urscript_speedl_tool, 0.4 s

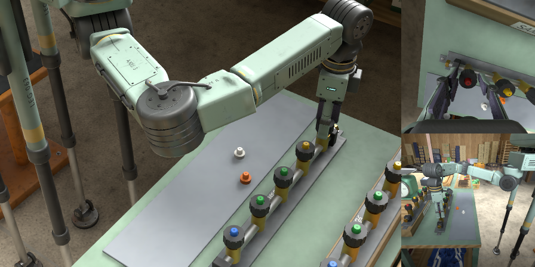R 252 822 895, 0 100 0, -32 0 -95, 44. Camera 916, 0 69 72, 100 0 0

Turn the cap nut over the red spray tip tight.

speedl(in_tool([0.000, 0.001, 0.000, 0.00, 0.00, -1.15]), a=5)
rq_move(195)
